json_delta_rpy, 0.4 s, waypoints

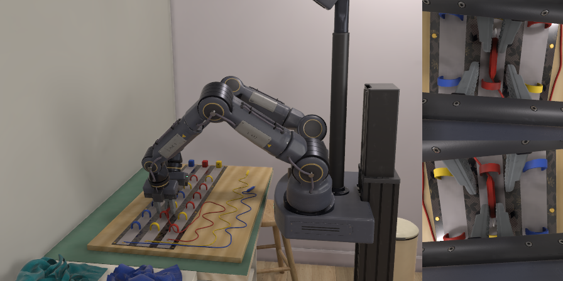R 544 81 841, 1 37 -93, 100 -2 0, 10. L 545 123 843, -1 -37 -93, -100 3 0, 41. Base. Camera 64 1595 1478, 20 -95 -25, -98 -20 -3

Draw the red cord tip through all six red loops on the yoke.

{"right": {"position": {"x": -0.2, "y": -5.8, "z": 0.0}, "rotation": {"roll": -0.1, "pitch": 0.0, "yaw": 0.0}, "grip": 0.01}, "left": {"position": {"x": 0.9, "y": -5.8, "z": -0.8}, "rotation": {"roll": -0.1, "pitch": -0.1, "yaw": 0.1}}}
